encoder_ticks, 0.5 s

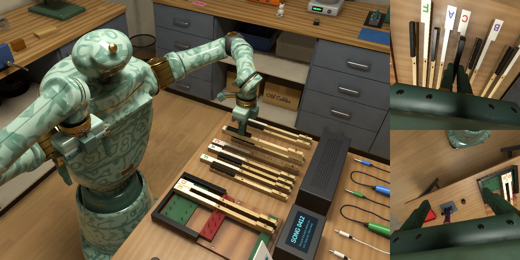R joints 142 54 -75 122 -104 147 -158, 345 -224 1106, 0 0 -100, 0 100 0, 110. L joints 129 67 -103 120 138 -113 99, 459 310 921, 1 -1 -100, -18 98 -1, 9. Torso joints 182. Base. Camera 903 -476 1707, -49 57 -66, 77 64 -1
3668,2660,1192,3440,859,3718,245,110,3519,2815,875,3413,3622,767,3176,9,182,0,0,2048

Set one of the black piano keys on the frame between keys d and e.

3668,2660,1192,3440,859,3718,245,110,3504,2545,892,3342,3623,857,3316,0,182,0,0,2048
